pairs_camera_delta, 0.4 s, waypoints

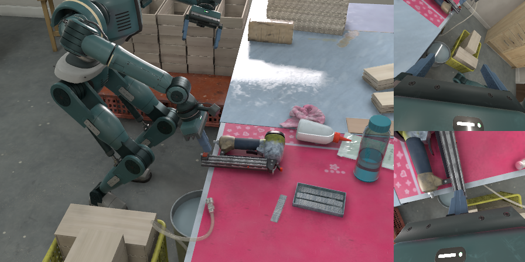R 30 49 1336, 38 78 50, -22 60 -77, 0. L 13 -327 1617, -15 96 -24, -95 -21 -23, 110. Camera 919, -3 -79 -61

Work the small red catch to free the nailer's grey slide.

R: position x=+1 y=+25 z=+19 rotation rx=-0.1 ry=+0.2 rz=-0.1 | L: position x=+0 y=+0 z=+0
